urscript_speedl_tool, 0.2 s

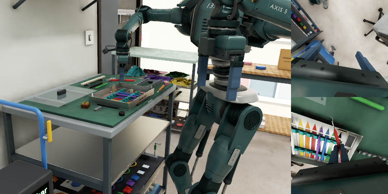R -105 325 1319, -1 100 0, -13 0 99, 9. L 169 162 608, 0 100 0, 34 0 -94, 110. Base. Camera 1251, 1 30 95, 100 -4 0

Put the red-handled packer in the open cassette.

speedl(in_tool([0.000, -0.271, -0.001, -0.02, -0.05, 1.21]), a=5) # right
rq_move(255) # right
speedl(in_tool([0.000, 0.000, 0.000, 0.00, 0.00, 0.00]), a=5) # left
rq_move(0) # left
set_base([0.000, 0.000, 0.00])
